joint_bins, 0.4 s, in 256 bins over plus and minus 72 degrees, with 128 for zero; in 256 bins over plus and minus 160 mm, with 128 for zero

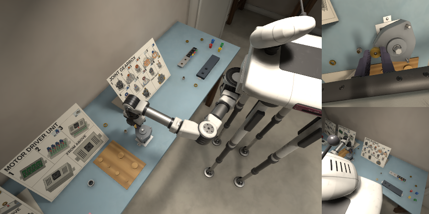R joints -82 99 80 85 83 100 100, 683 354 969, 2 1 -100, -97 25 -1, 22. Torso joints 581. Base. Camera 371 776 1968, 19 -49 -85, -94 -35 -1

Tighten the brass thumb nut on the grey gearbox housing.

128 126 126 128 130 130 208 28 128 128 128 128
